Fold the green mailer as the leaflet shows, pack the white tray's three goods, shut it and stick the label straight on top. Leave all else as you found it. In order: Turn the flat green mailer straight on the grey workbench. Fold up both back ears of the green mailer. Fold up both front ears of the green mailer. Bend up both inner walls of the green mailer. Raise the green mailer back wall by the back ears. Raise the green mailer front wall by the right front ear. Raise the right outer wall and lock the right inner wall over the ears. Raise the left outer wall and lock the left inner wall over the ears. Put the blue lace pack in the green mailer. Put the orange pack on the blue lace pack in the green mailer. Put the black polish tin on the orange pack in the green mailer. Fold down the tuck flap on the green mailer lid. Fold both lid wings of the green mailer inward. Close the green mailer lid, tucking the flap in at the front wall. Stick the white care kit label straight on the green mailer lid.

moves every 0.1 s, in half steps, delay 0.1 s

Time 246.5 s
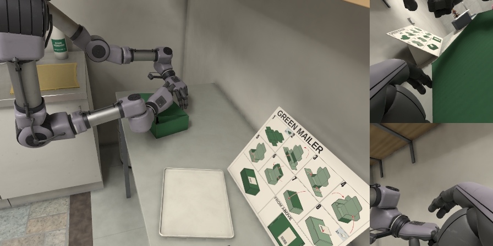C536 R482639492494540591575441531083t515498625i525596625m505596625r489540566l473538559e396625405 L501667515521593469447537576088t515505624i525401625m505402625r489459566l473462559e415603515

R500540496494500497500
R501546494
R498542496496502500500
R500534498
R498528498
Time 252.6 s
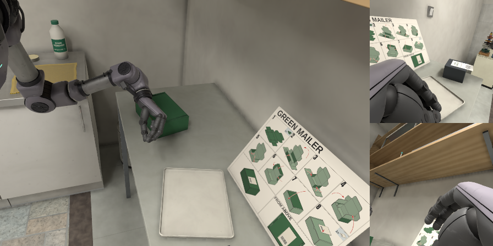C536 R499634300507540591541415534032t515523624i523570625m505571625r489540567l473538560e422595240 L477637417483571431407513535000t515459624i521449625m505451625r488459560l473462555e385621446

hold
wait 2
Lt501496499i500503499
hold
hold
R502540502502506500500
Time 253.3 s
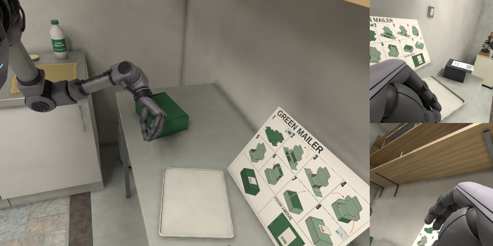C536 R499634300507540591541415534032t515523624i523570625m505571625r489540567l473538560e422595240 L477637417483571431407513535000t515459624i521449625m505451625r488459560l473462555e385621446

R506580505506512499500
R507598511508514499500
R513592511506514499500
R525574514502510498500 Lt500497499
R536558521500506500500
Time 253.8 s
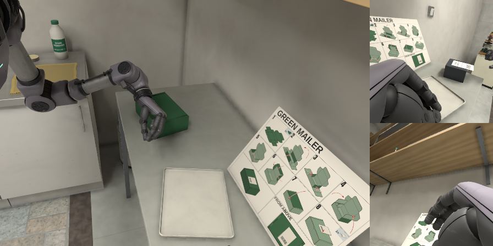C536 R502653302517535592543413526032t515523624i523571625m505571625r489540567l473538560e427609257 L477637417483571431407513535000t515459624i521449625m505451625r488459560l473462555e385621446

R544538526
R542522524
R538510522
R532504519
R533500517
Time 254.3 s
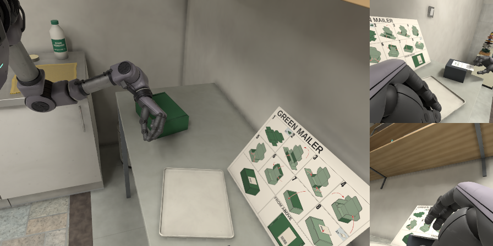C536 R513661309518535592543413525032t515523624i523571625m505571625r489540567l473538560e439612267 L477637417483571431407513535000t515459624i521449625m505451625r488459560l473462555e385621446

R529500515
R519500510
hold
R500500500
hold
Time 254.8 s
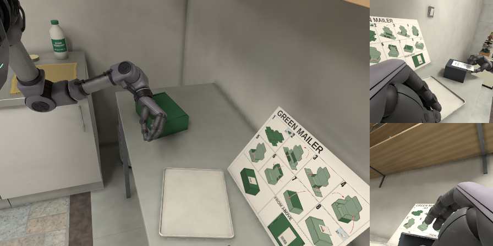C536 R517661311518536592543413525032t515523624i523571625m505571625r489540567l473538560e444612270 L477637417483571431407513535000t515459624i521449625m505451625r488459560l473462555e385621446

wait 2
Rt500503500i500497500m500497500
Rt500505500i500495500m500496500
Rm500495500
Rt500504500i500495500m500495500
Rt500503500i500495500m500496500
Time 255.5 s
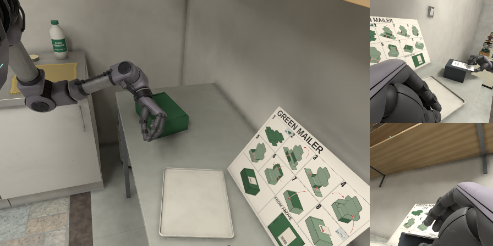C536 R517661311518536592543414525023t515528624i522566625m505566625r489540567l473538560e444612270 L477637417483571431407513535000t515459624i521449625m505451625r488459560l473462555e385621446

Rt500503500i500495500m500495500
Rt500503500i500495500m500495500
Rt500504500i500495500m500495500
Rt500504500i500495500m500495500
Rt500504500i499495500m500495500
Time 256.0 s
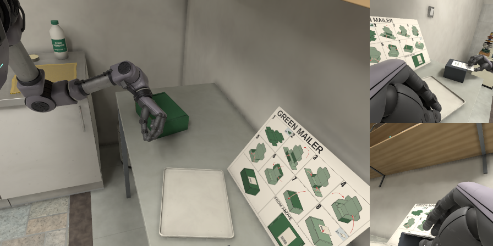C536 R517661311518536592543414525010t515533624i521558625m505558625r489540567l473538560e444612270 L477637417483571431407513535000t515459624i521449625m505451625r488459560l473462555e385621446

Rt500504500i499495500m500499500
Rt500504500i500495499m500500499
Rt500504500
Rt500505498i500497499m500495498r500500499l500500499
Rt501509496i500496498m500492497r500500497l500500497
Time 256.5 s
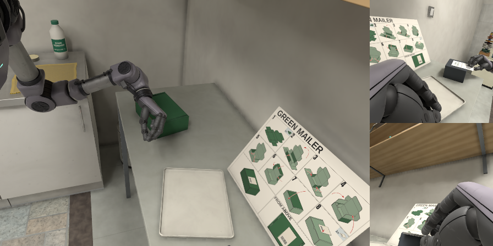C536 R517661311518536592543413525002t515537624i521552625m505558625r489540567l473538560e444612270 L477637417483571431407513535000t515459624i521449625m505451625r488459560l473462555e385621446

Rt501512496i500494498m500491497
Rt501513495i499494497m500491496r500500497l500500497
Rt501514495i499493497m500490496r500500497l500500498
Rt502515494i499491496m500489495r500500497l500500498
Rr500500497l500500498
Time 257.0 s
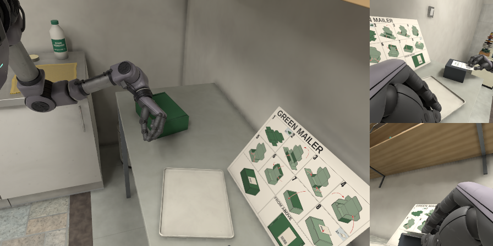C536 R517660311518535592543413525000t515540623i521551624m505557625r489540562l473538555e444612270 L478637417483571431407513535000t515459624i521449625m505451625r488459560l473462555e385621446

Rm500489495r500500497l500501498
R500498500l500501498
R500490500r500501497l500501498
R500482498l500501498
R500478498m500492496
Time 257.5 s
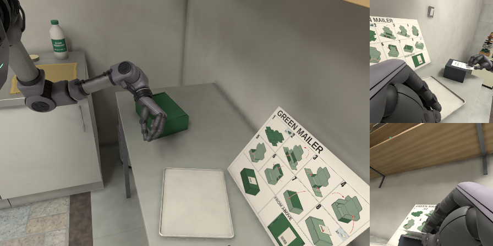C536 R517659311518535592543413525000t515541623i521551624m505553624r488541557l473539552e441612268 L478637417483571431407513535000t515459624i521449625m505451625r488459560l473462555e385621446

R500476498t502515494i499490496m500494497r500501499l500501499
R500472500
R504468502t501511496i499491496m500496498r500502499
R508466505t501508497i499492497m500497499
R506456503
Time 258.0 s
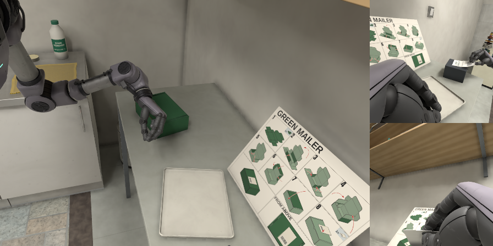C536 R518652311518536592543414525000t515541623i521551625m505552624r488543556l472540551e436611263 L477637417483571431407513535000t515459624i521449625m505451625r488459560l473462555e385621446

R498440498
R493426493t501509497
R489418493t501510497
R488434495
R492466497
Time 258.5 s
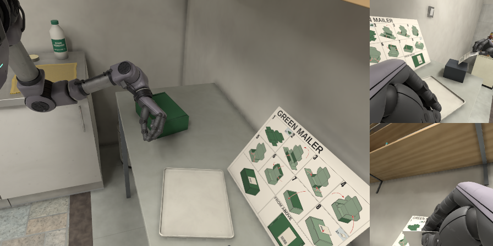C536 R517633310518536591544414526000t515540623i521551625m505552624r488543555l472540551e428605251 L478637417483571431407513535000t515459624i521449625m505451625r488459560l473462555e385621446

Rt502512495i499491496m500496498
Rt501509497i499492497m500497499
hold
hold
B500501500
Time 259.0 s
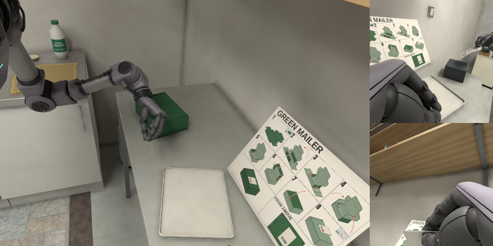C536 R516632310518536592543414525000t515540623i521550625m505552625r488543555l472540551e428604250 L477637417483571431407513535000t515459624i521449625m505451625r488459560l473462555e385621446

B499506503
B498516507
B496528512
B494540518
B492549522
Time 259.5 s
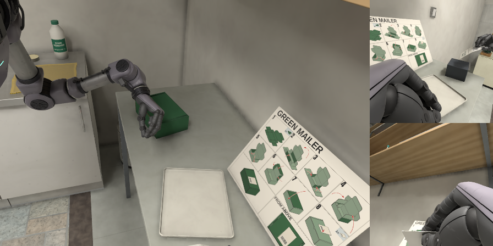C536 R515632321516536592543414526000t515540623i521550625m505552625r488543555l472540551e428604262 L473637426485571431406513533000t515459624i521449625m505451625r488459560l473462555e378621455

B491558525
B490563527
B489566530
R500500500 B489568531
B489566530
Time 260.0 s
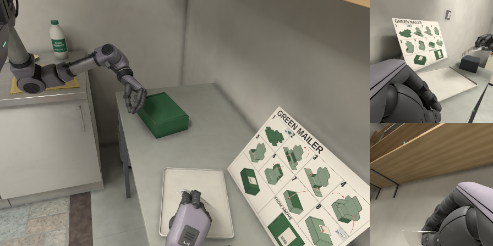C536 R504632368505536593540414531000t515540623i521550625m505552625r488543555l472540551e424604297 L451637468493571430403513523000t515459624i521449625m505451625r488459560l473462555e355621484

B490563528
B491558526
B492551523
B493541518
B495530513
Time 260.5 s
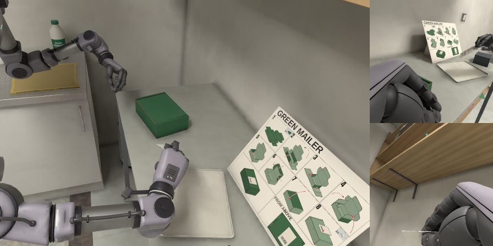C536 R491632405497535593537413534000t515540623i521550625m505552625r488543555l472540551e418604327 L429637500499571429402513514000t515459624i521449625m505451625r488459560l473462555e333621508

B497519508
hold
hold
hold
hold
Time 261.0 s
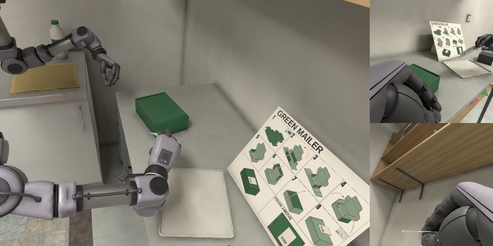C536 R489632410496536593536414535000t515540623i521550625m505552625r488543555l472540551e417604331 L426637504500571429402513512000t515459624i521449625m505451625r488459560l473462555e329621511

hold
hold
hold
R494504544504506502500 L531502511
R488508589505512507500 L562504524
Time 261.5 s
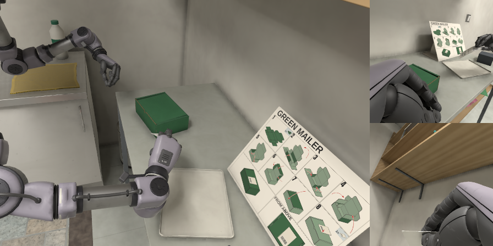C536 R489632411496536593536414535000t515540623i521550625m505552625r488543555l472540551e416606333 L426638505500571429402513513000t515459624i521449625m505451625r488459560l473462555e331622511

R486508613507514507500 L579502531500498500500
R486506613507514507500t502511496i499491495m500497498 L578504529
R484508607505514507500t502513495i499490495m500496498 L574506525
R484508609505516507500t502515494i499489495m500495497 L576506527502498500500
R486508607505516507500 L576504529
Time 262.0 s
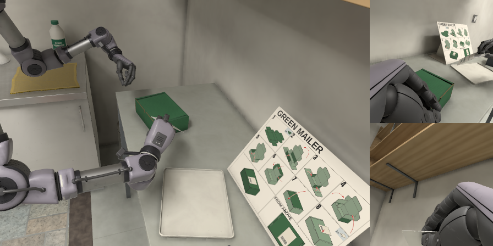C536 R485634439506529595545414524000t515540623i521550625m505552625r488543555l472540551e406619352 L446639512500570429401513512000t515459624i521449625m505451625r488459560l473462555e355620511

R486508609507514509500i499487494m500494497 L574506529
R484508611507514509500m500495498 L576504529500496500500
R484508609505514507500 L576504529
R484510607505514507500 L576506527
R486508609505514507500 L578506529502498498500
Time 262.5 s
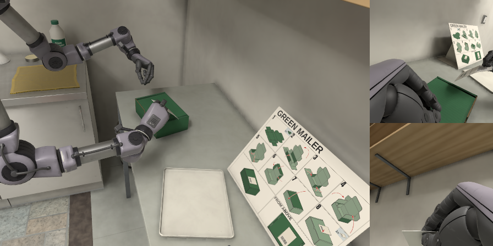C536 R482636468517524596553416512000t515540623i521550625m505552625r488543555l472540551e396627380 L466640519501570429401512510000t515459624i521449625m505451625r488459560l473462555e376611514

R486506611505514507500 L578504529
R487508599505514507500 L570504526502496500500
R490506563 L545504516
R496502522
R498502498500500500500t502512496i499489495m500496498
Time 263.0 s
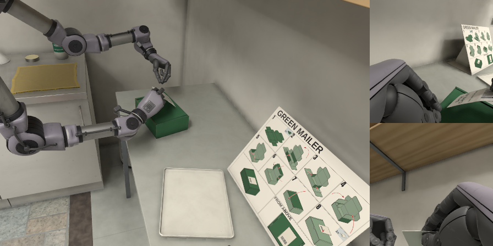C536 R479637491525521594558419502000t515540623i521550625m505552625r488543555l472540551e393625398 L482641526503571429401512509000t515459624i521449625m505451625r488459560l473462555e391598518

Rt502509497i499490496m500498499
hold
Ri499491496
R500500500
L500500498
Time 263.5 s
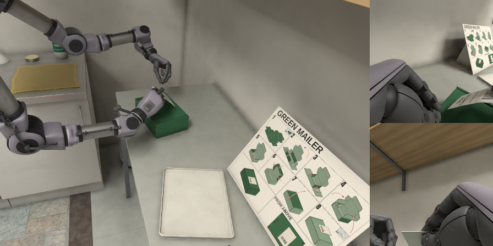C536 R479638491526520594558419502000t515540623i521550625m505552625r488543555l472540551e393625398 L482641525503571429401512508000t515459624i521449625m505451625r488459560l473462555e391599518

R502500498
hold
hold
hold
R500520502490496495500 L506506497
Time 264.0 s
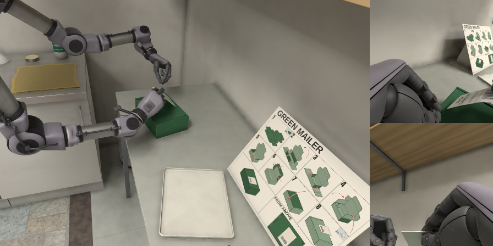C536 R479638491526521594558419502000t515540623i521550625m505552625r488543555l472540551e393625398 L482641525503571429401512508000t515459624i521449625m505451625r488459560l473462555e391599518

R500538504483492490500 L513510491
R500540502485492493500 L517510489
R496534500490494497500 L515510491
R494528497494498501500 L515512493
R492524495495500506500 L515512491
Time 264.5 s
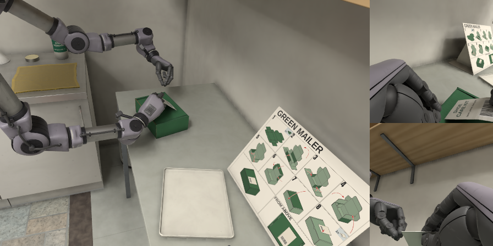C536 R478646491522529593554417513000t515540623i521550625m505552625r488543555l472540551e396625397 L485644523503571429401512508000t515459624i521449625m505451625r488459560l473462555e395595517

R494522495495500508500 L517510491500502500500
R492522495495500508500 L515510491
R494520497495500508500 L517510493
R494518497495500508500 L513510491
R496512498 L509504495
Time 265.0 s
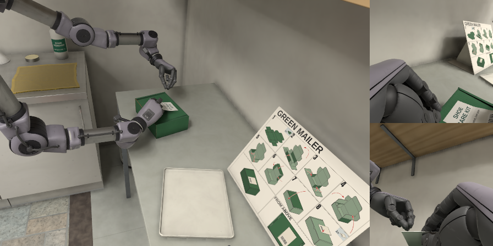C536 R477652490520534592559421516000t515540623i521550625m505552625r488543555l472540551e394625397 L489647521502570429401513509000t515459624i521449625m505451625r488459560l473462555e403584519

L502504498502500500500
hold
hold
L503508472
R500498500500500502500 L503516446
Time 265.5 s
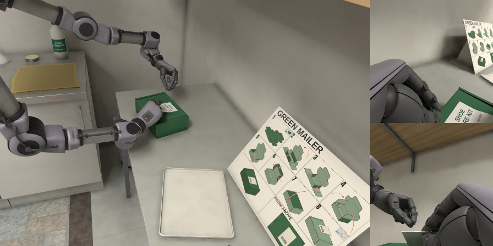C536 R477653490519535592560422517000t515540623i521550625m505552625r488543555l472540551e394626397 L490647519502571430401513509000t515459624i521449625m505451625r488459560l473462555e403586517

L501524424
L503522426
L504522432
L501526440
L500526458
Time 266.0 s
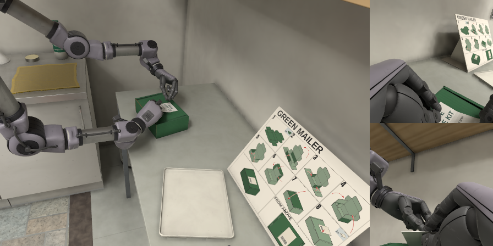C536 R476653490519535592561423517000t515540623i521550625m505552625r488543555l472540551e394626397 L491653502502571430401512509000t515459624i521449625m505451625r488459560l473462555e397600503

L500522482
R500500502 L500520498
L500520500
L496520502
hold
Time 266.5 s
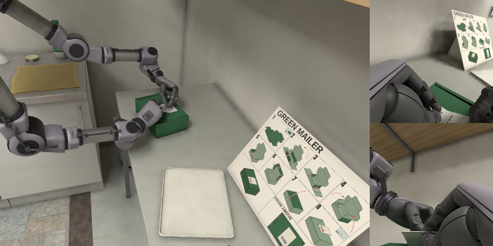C536 R477653490519535592561423517000t515540623i521550625m505553625r488543555l472540551e394625397 L492657498503570429401513509000t515460624i521449625m505454623r488459560l473462555e399598503

hold
Rt501508498i499492497
Rt500503499i500497499m500499500
Rt500500499i500501500m500501500
Rt500499500 Lt501497499
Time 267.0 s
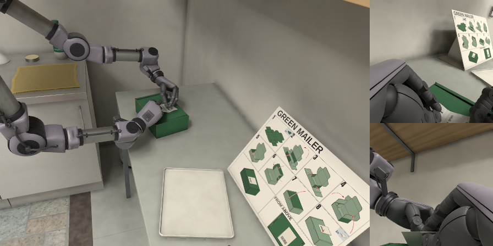C536 R477653490519535592561423517000t515539624i521550625m505553625r488543555l472540551e394625397 L492657498503571429401513509000t515460624i521449625m505454623r488459560l473462555e399598503

Ri500501500m500501500 Lm500497502
Rt500499500i500501500m500501500
Rt500498500i500502500m500503500
Rt500493500i501508500m500507500r500499502l500499502
Rt500488500i501512500m500510500r500499505l500499504
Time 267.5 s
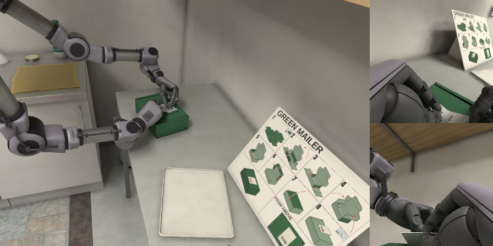C536 R477653490519535592561423517002t515537624i521552625m505556625r488543555l472540551e394626397 L492657498503571429401513509000t515460624i521449625m505454622r488459560l473462555e399598503

Rt501487500r500499505l501498505
Rt501490500i501506500r500499505l500499505
Rt502494500r500499505l500499504
Rt503496501i500501501r500499504l500500503
Rt503498501r500499503
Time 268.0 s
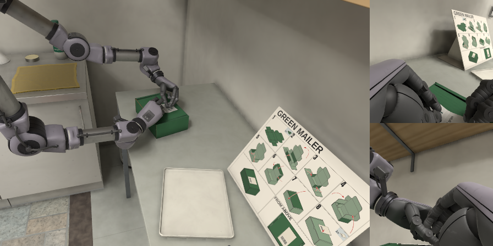C536 R477653490519535592561422517026t513523623i522564625m505565625r489541564l473538558e394625397 L492657498503571429401513509000t515460624i521449625m505454622r488459560l473462555e399598503

R496502498t503500501r500499502l500500501
Rt503501501 Lt500496499
Rt503502500
R494502499
R492504497t502502500
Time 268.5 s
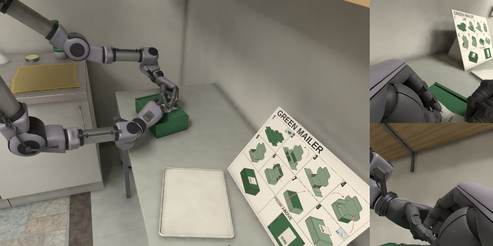C536 R477653489519535592561422517025t516524625i522564626m505565625r489540566l473538559e394626397 L492657498503571429401513509000t515460624i521449625m505454622r488459560l473462555e399598503

R490504495
R489504493t501502500
R489502493
R489502493
R487502493
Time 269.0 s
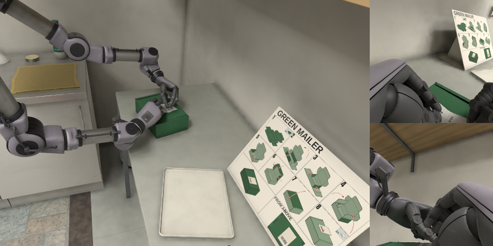C536 R476653489519535592561422517023t515527625i522564626m505565625r489540566l473538559e393626396 L492657498503570429401513509000t515460624i521449625m505454622r488459560l473462555e399598503

R487502491
R489502493t500501500
R492500495t499501500
R492502497t499502500
R490502497t499501500
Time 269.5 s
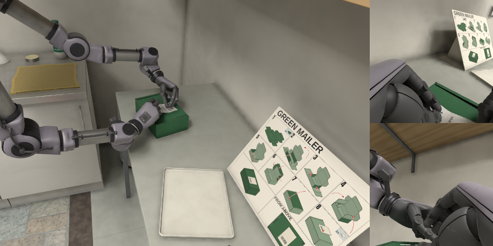C536 R473653487519535592561422517021t516528624i522564626m505565625r489540566l473538559e390626395 L492657498503571429401513509000t515460624i521449625m505454622r488459560l473462555e399598503

R492500497
R490500495
R492502495
R492502497
R492500497
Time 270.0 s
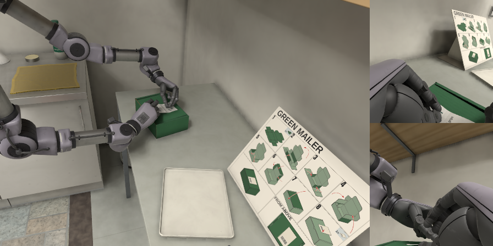C536 R472654486519535592561423517021t515529624i522564626m505565625r489540566l473538559e388626394 L492657498503571429401513509000t515460624i521449625m505454622r488459560l473462555e399598503

R490500497
R492502497
hold
hold
hold
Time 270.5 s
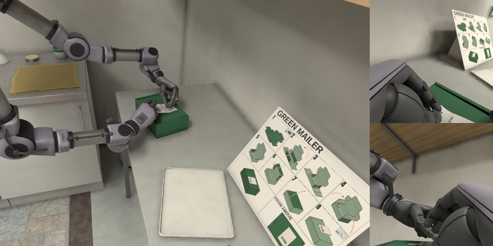C536 R471654486519535592561423517021t515529624i522564626m505565625r489540566l473538559e387626394 L492657498503571429401513509000t515460624i521449625m505454622r488459560l473462555e399598503

hold
hold
R496502500
hold
hold
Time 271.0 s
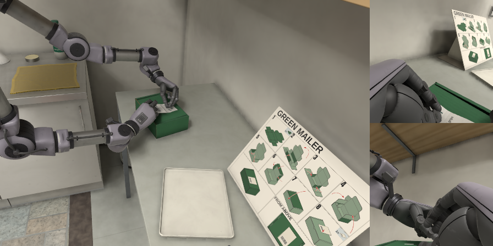C536 R471654486519535592561423517021t515529624i522564626m505565625r489540566l473538559e387626394 L492657498503571429401513509000t515460624i521449625m505454622r488459560l473462555e399598503

hold
R502492480 L490496501
R506482460 L488480499
R509480449 L475478486t501497499
R513478449 L466488477
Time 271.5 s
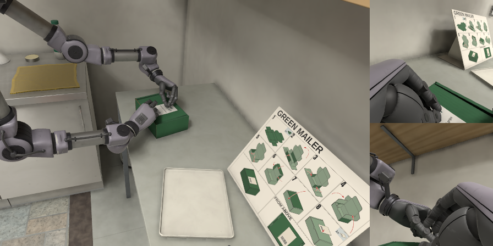C536 R471651481519535592561423517021t515529624i522564626m505565625r489540566l473538559e386627389 L490654498502571430401512509000t515459624i521449625m505451624r488459560l473462555e394604500

R516480451 L468506481500498500500
R520480454 L481518490m500501500
R526478454 L494524497
R526480458 L498524500t500497499
R514488473 L498516500
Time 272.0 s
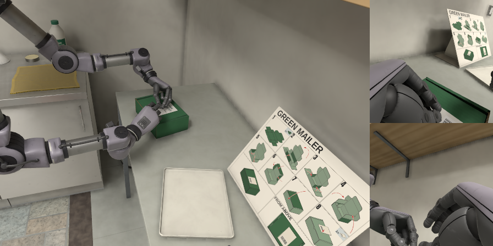C536 R476646468519536592561423517021t515529624i522564626m505565625r489540566l473538559e388627378 L485657495503571430401513508000t515460624i521449625m505453624r488459560l473462555e389609497

R505496490
hold
hold
L488494499
L482480494
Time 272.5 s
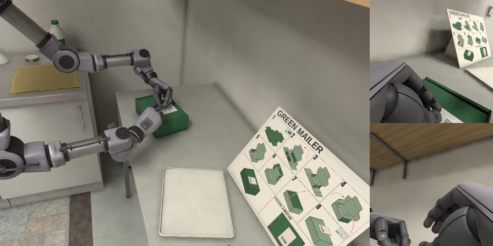C536 R478645466519535592561423517021t515529624i522564626m505565625r489540566l473538559e389627376 L485657494503571430401513508000t515460624i521449625m505453623r488459560l473462555e388609496

L471478483
L462488476
L464508479
L479520488
L492524495
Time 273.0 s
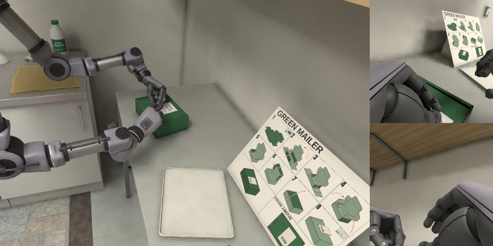C536 R477645466519535592561423517021t515529624i522564626m505565625r489540566l473538559e389627376 L477655490503571430401512508000t515460624i521449625m505452624r488459560l473462555e381615490

L496522498
L496518500
hold
R498502500
hold
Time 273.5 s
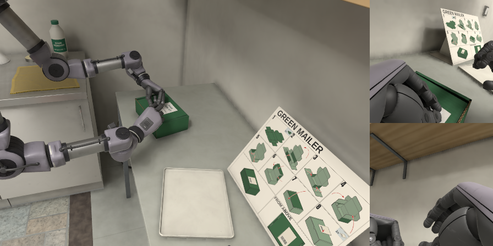C536 R478645466519535592561423517021t515529624i522564626m505565625r489540566l473538559e389627376 L477657490503571429401513508000t515460624i521449625m505453623r488459560l473462555e381615490

R500500498t500499500i500502500m500502500 L494508501m500498502
R503494490t500495500i501505500m500505500 L494486501t500504500i500495501m500491503r500501502l500500501
R508488483t500492500i501508500m500508500 L491460505t500516501i502483502m500481503r500501504l500501503
R512484477t500490500i501510500m500510500 L485442529t500524501i503473502m500473501r500501505l500501504
R516482477t500492500i501508500m500508500 L475446558t500520500i502483499m500479499
R514484479 L463454581i501489498m500488499r500500502l500500502
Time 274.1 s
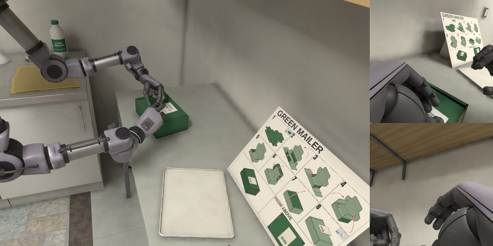C536 R480642462519535592561423517040t515520624i523574626m505575625r489540566l473538559e391626372 L474649494503571430401513508034t515478625i523428627m505430626r489460565l473463558e378617493

R512484479t500497500 L456460586
R512484477 L454464590t500501500i500497500
R512484479 L456466588
R512484479 L458464589
R512486479 L461466581
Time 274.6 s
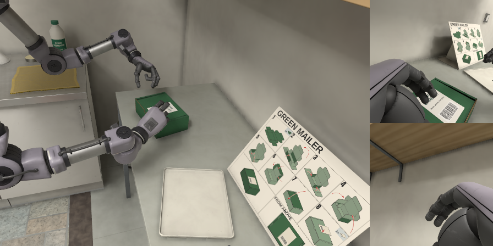C536 R483638456519535592561423517046t515516624i523577626m505577625r489540566l473538559e393625365 L463639517503571430401512508047t515485624i523422626m505422625r489460566l473462560e368615513

R507490487 L473480552
L490492521
hold
L500502498
hold
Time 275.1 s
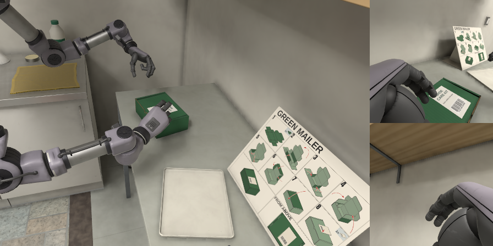C536 R485636454519535592561423517046t515516624i523577626m505577625r489540566l473538559e394625364 L458635526503571430401512508047t515484624i523422626m505422625r489460566l473462560e366614519

hold
R502500500
hold
hold
L500500500
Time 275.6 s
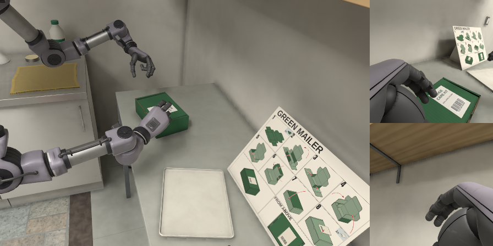C536 R485636454519535592561423517046t515516624i523577626m505577625r489540566l473538559e394625364 L458635526503571430401512508047t515484624i523422626m505422625r489460566l473462560e366614519

hold
hold
hold
hold
hold
